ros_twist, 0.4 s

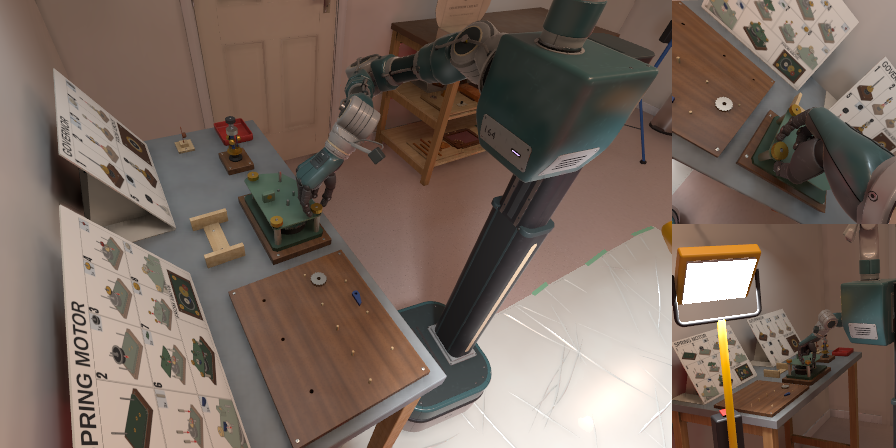R 429 -138 95, -1 0 -100, 99 17 -1, 18, tips 9 24 125, 23 68 126, 7 45 70, -10 43 61, -22 41 55. Base. Camera 659 470 671, -30 -65 -70, -93 36 7

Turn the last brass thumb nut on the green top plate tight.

twist: {linear: {x: 0.000, y: 0.000, z: 0.000}, angular: {x: 0.00, y: 0.00, z: 0.00}}
gripper: {position: 0.001}
thumb: {thumb_x: 0.017, thumb_y: 0.036, thumb_z: -0.004}
index: {index_x: -0.012, index_y: -0.038, index_z: -0.009}
middle: {middle_x: 0.000, middle_y: 0.000, middle_z: 0.000}
ring: {ring_x: 0.000, ring_y: 0.000, ring_z: 0.000}
little: {little_x: 0.000, little_y: 0.000, little_z: 0.000}
cmd_vel: {linear: {x: 0.000, y: 0.000}, angular: {z: 0.000}}
